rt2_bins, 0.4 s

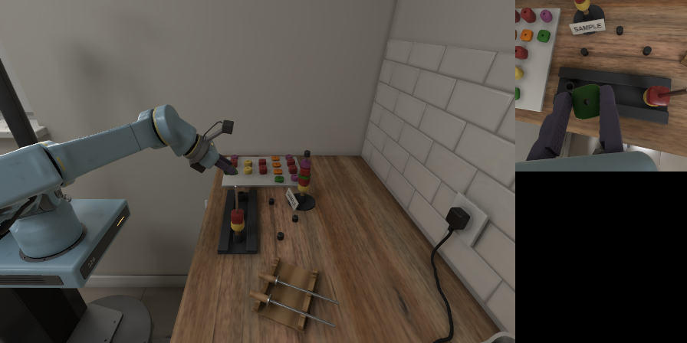R 599 11 179, 71 23 -67, 31 -95 0, 32. Camera 669 -560 503, 0 87 -50, 100 0 1

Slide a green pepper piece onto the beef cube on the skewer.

0 120 70 144 127 128 79 158
